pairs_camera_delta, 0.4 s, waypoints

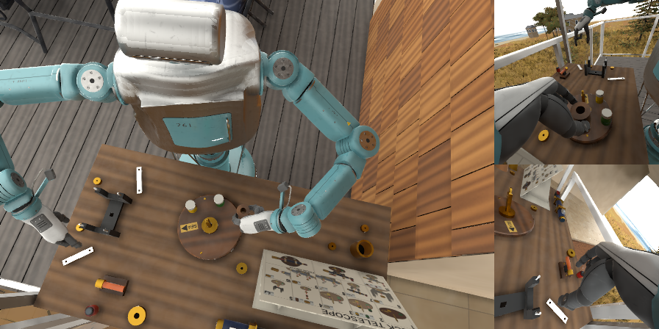R -497 193 872, -2 35 94, 58 77 -27, 46, tips 15 5 125, 15 89 125, 6 43 74. L -10 145 933, -30 -16 94, 86 -48 19, 20, tips 15 -23 124, 15 -71 125, 6 -44 63. Base. Camera 1122, 2 -34 -94

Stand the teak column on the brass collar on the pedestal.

R: position x=+0 y=+0 z=+0 thumb thumb_x=+0 thumb_y=+0 thumb_z=+0 index index_x=+0 index_y=+1 index_z=+0 middle middle_x=+0 middle_y=+0 middle_z=+0 | L: position x=-107 y=+8 z=-27 rotation rx=-0.1 ry=-1.1 rz=-1.4 grip=-15 thumb thumb_x=+1 thumb_y=-12 thumb_z=-3 index index_x=+1 index_y=+12 index_z=-3 middle middle_x=+0 middle_y=+0 middle_z=+1 | base forward=+0 left=+0 turn_left=+0.0
